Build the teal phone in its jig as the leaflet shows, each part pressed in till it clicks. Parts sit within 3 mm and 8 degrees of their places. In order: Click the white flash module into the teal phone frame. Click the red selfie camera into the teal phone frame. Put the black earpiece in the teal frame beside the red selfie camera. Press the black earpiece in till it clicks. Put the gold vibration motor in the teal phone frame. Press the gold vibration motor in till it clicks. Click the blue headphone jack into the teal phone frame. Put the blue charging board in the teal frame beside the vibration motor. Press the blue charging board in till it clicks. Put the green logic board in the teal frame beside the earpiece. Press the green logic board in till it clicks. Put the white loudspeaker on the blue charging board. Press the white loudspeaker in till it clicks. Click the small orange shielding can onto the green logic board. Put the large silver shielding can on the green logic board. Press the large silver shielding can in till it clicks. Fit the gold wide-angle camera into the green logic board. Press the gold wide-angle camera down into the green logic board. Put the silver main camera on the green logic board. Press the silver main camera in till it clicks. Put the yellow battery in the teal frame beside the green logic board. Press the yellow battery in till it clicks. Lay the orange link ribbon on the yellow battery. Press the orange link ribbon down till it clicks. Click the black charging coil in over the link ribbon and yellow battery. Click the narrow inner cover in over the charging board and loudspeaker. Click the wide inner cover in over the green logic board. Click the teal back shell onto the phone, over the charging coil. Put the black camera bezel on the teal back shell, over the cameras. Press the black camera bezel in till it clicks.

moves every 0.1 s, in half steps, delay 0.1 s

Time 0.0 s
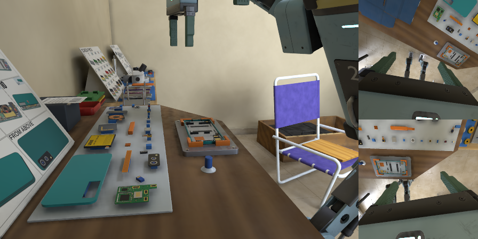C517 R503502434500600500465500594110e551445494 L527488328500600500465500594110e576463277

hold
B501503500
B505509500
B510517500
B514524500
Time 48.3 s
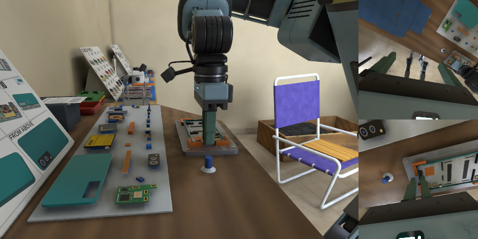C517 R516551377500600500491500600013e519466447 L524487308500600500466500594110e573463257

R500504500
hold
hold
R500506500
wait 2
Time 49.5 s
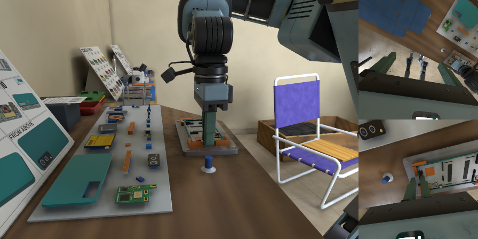C517 R516552377500600500491500600013e519466448 L524487308500600500466500594110e573463257

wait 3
R500502500
R500494500
R498482504
R495472510500500500507
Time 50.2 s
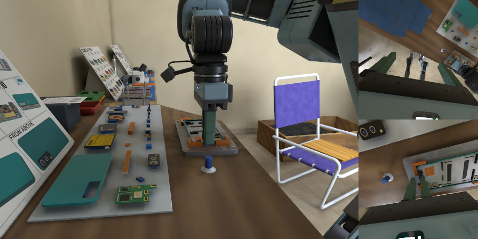C517 R516551377500600500491500600013e519466448 L524488308500600500466500594110e573463257

R486472523
R479478538
R468488555
R462498567e527518564
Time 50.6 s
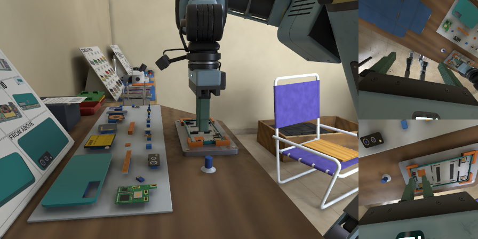C517 R513546382500600500491500600020e522464454 L524487308500600500466500594110e573463257

R460502574e529524564
R458500574e531522560
R458500572
R458502572
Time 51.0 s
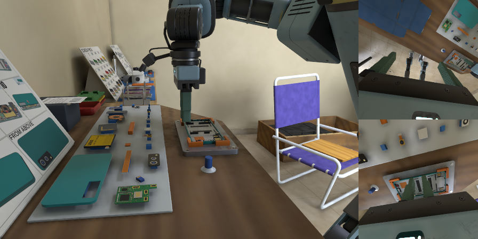C517 R503545399500600500491500600020e528468468 L524487308500600500466500594110e573463257

R460502572
R460500572
R460500574
R458500572
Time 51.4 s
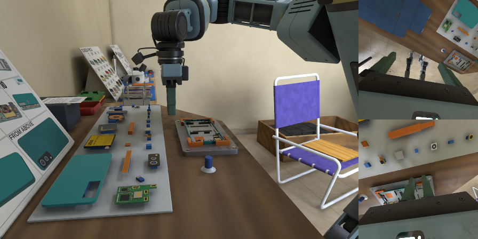C517 R494545415500600500491500600020e535472477 L524488308500600500466500594110e573463257

R458500572
R458500572
R458500572e518516519
R460502572e513518515
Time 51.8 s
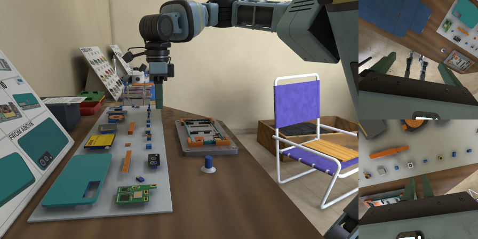C517 R485545431500600500491500600020e540475483 L524488308500600500466500594110e573463257

R465508563
R472514549
R483522532
R490524519
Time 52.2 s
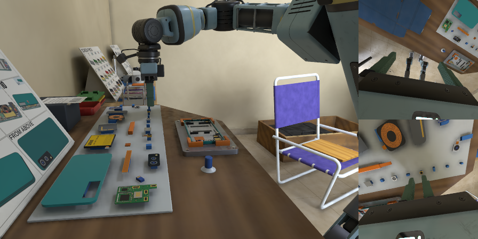C517 R478548444500600500491500600020e542478485 L524487308500600500466500594110e573463257

R495520510
R500514502
R502508500
hold
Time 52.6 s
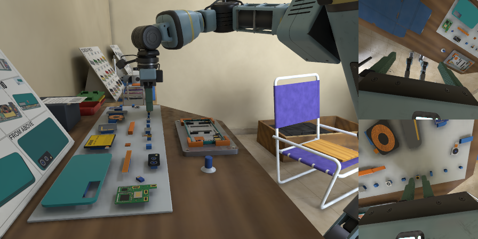C517 R477551446500600500491500600020e542479485 L524488308500600500466500594110e573463257

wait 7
R500502498
R500504498
R500504500
R500504500
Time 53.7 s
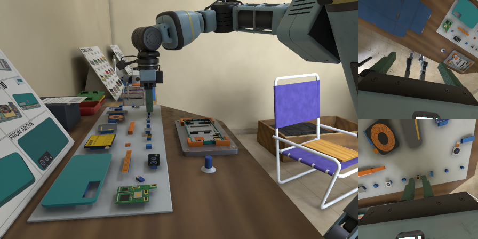C517 R477552445500600500491500600020e541479484 L524488308500600500466500594110e573463257

R500504500
hold
R500502500
hold
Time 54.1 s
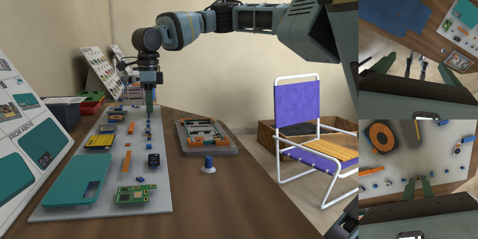C517 R477553446500600500491500600020e541479484 L524488308500600500466500594110e573463257

hold
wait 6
R500500500500500500497
hold
R500500500500500500497
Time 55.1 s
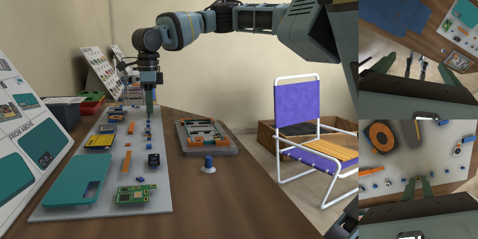C517 R477553446500600500491500600017e541479484 L524488308500600500466500594110e573463257

hold
R500500500500500500497
hold
R500500500500500500497
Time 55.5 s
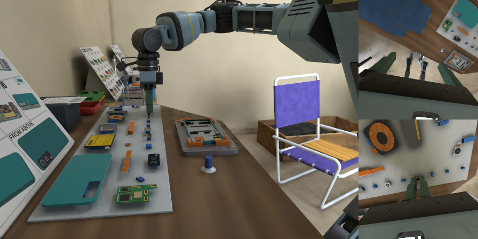C517 R477553446500600500491500600011e541479484 L524488308500600500466500594110e573463257

hold
hold
hold
hold
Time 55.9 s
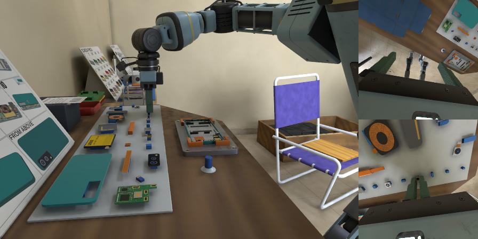C517 R477553446500600500491500600009e541479484 L524488308500600500466500594110e573463257

hold
R500496500
R500490500
R500480500
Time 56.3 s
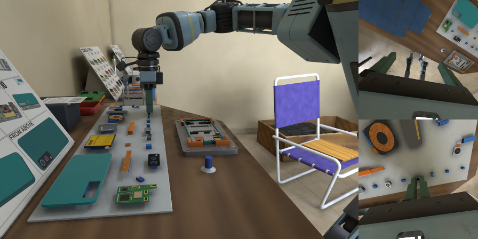C517 R477553446500600500491500600009e541479484 L524488308500600500466500594110e573463257

R500470500
R500458500
R500452500
R500456500
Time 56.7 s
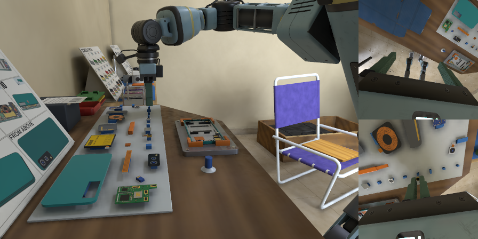C517 R477546446500600500491500600009e542478485 L524488308500600500466500594110e573463257

R500464500
R498476500
R498486500
hold
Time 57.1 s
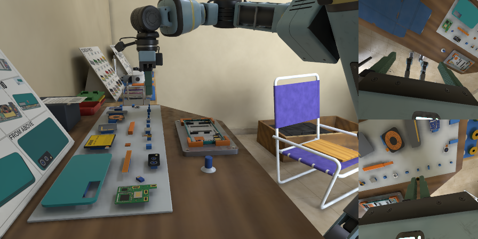C517 R477538446500600500491500600009e543476485 L524488308500600500466500594110e573463257

hold
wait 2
R502500502
R504498504500502500500
R505498508500504500500
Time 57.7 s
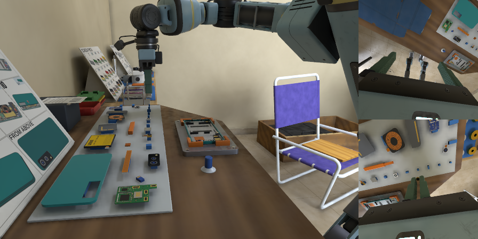C517 R477537446500600500491500600009e543476485 L524488308500600500466500594110e573463257

R507498511500504500500
R509496515500504500500
R511494517500506500500
R514496519500508500500e517502513
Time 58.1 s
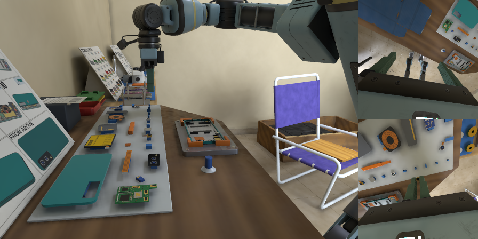C517 R479537448500600500494500600009e545477487 L524488308500600500466500594110e573463257

R516498521500508500500e521498514
R516496521500508500500e523504516
R518498521500508500500e523510516
R522500520500508500500e523512516
